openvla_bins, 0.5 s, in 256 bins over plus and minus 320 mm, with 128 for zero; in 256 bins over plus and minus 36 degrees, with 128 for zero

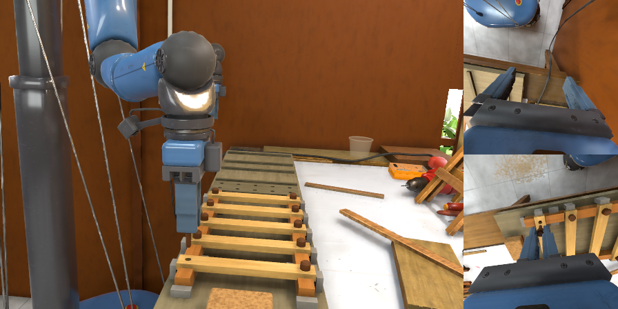R -62 95 570, -1 97 23, 9 -23 97, 13. L -71 -135 1445, -4 97 23, 9 -22 97, 94. Base. Camera 349, 4 -97 -24

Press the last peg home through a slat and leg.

128 137 130 128 127 132 1 128 128 128 128 128 128 254 128 128 128
